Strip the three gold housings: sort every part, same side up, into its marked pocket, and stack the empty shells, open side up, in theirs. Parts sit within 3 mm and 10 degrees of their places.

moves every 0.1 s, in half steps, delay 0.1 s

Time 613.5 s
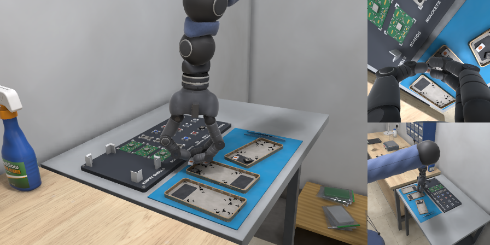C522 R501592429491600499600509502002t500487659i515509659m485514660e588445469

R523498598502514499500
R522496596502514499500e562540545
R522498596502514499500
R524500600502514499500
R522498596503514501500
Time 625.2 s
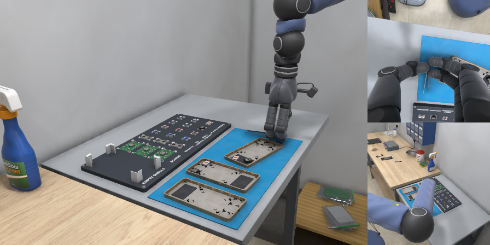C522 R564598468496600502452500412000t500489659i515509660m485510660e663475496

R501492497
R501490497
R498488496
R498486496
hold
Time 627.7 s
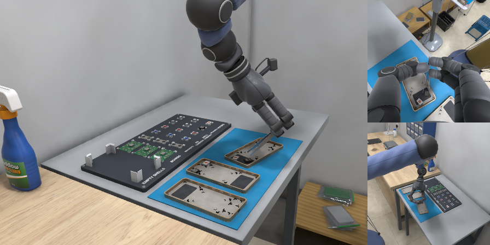C522 R555580440557581512522499403000t500489659i515509660m485510660e584441464

R497502495e492498493
R495508494e483494484
R494510492500498500500e481494483
R495510494e484494485
R498508496e483494484
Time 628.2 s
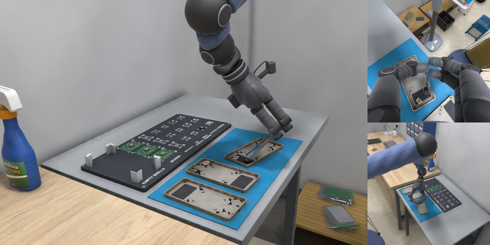C522 R554581439557581512522499403000t500489659i515509660m485510660e581440461

R498506496e485492483
R499502498e488488484
R499498498e490488485
Re494494492
hold
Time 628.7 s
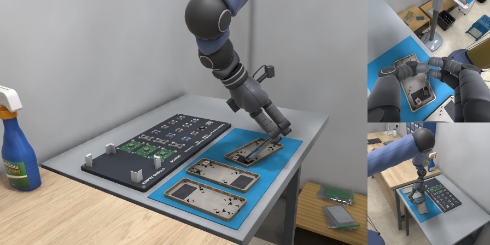C522 R554584439557581513523499403000t500489659i515509660m485510660e578436456

hold
hold
R500498500t500503498i500498499m500497499
Rt500505497i500496498m500495498
Rt500507496i500495497m500494497
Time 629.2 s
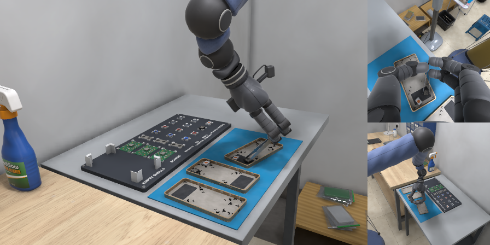C522 R554584439557581512523499403000t500489659i515509660m485510660e578436456

hold
hold
hold
hold
R499496498
R499494498
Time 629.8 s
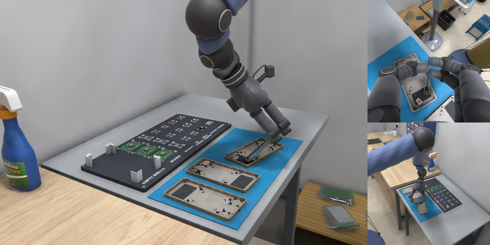C522 R554584440557581512523499403000t500489659i515508660m485510660e578436456

R499492498
R499490498
R500486500
R499484503
R499484503
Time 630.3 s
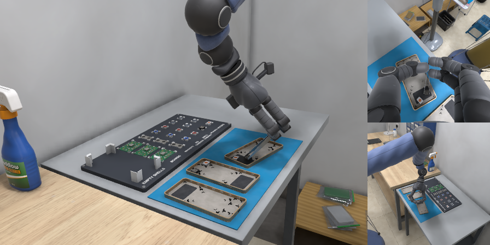C522 R553582440557581512523499403000t500489659i515508660m485510660e578435456

hold
R499494498
hold
hold
R495490504
R488484517500496500500
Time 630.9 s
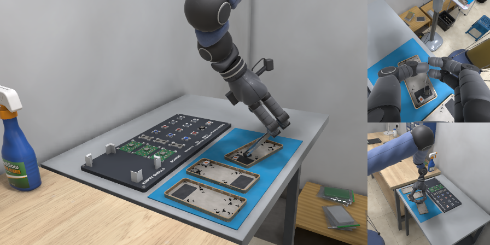C522 R553580441557581512523499403000t500489659i515508660m485510660e579433456

R475484536500490500500
R462488554500486500500e478494477
R454492569502482499500
R451496573502476499500
R450498575501472502500
